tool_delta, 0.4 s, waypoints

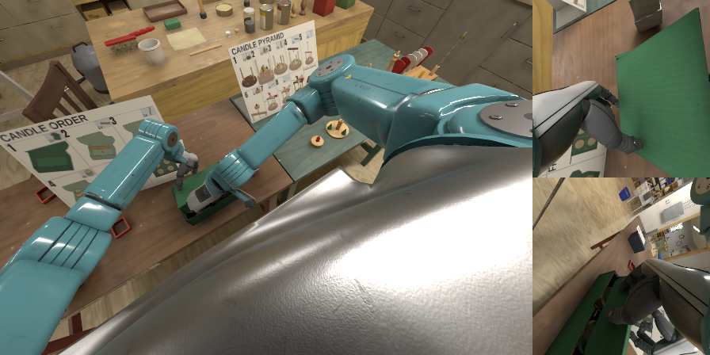R -187 537 195, -17 94 30, -87 0 -50, 28, tips 15 17 124, 16 76 125, 6 44 75. L -277 567 284, -26 84 -48, -20 -53 -82, 49, tips 17 -4 124, 15 -92 125, 6 -44 75. Base. Camera 649, 0 89 46, 100 0 0

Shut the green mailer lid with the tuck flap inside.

R506499508500500501501t500500500i500500500m500500499 L503499504508502496501t498501500i500500500m500500500 B501500500
